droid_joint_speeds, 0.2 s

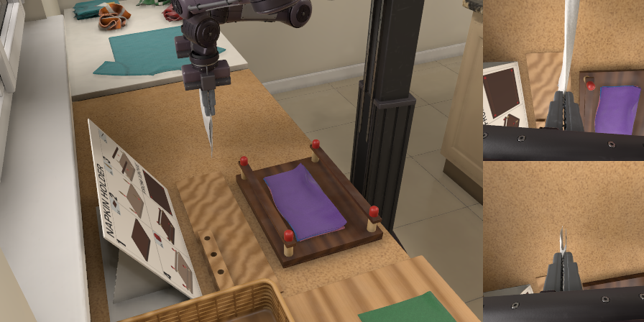R joints 6 -1 -26 103 4 -108 110, 438 -60 226, 0 0 -100, -100 -3 0, 2. L joints 82 38 -104 103 -73 -11 66, 432 145 229, 0 0 -100, -100 -3 0, 2. Torso joints 917. Base. Camera 501 1192 814, -11 -81 -58, -98 17 -5

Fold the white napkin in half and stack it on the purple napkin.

[0.00, 0.00, 0.01, -0.01, 0.00, 0.00, -0.01, 1.00, 0.00, -0.02, 0.00, -0.02, 0.00, 0.01, 0.00, 1.00, 0.000, -0.129, 0.266, 0.15]
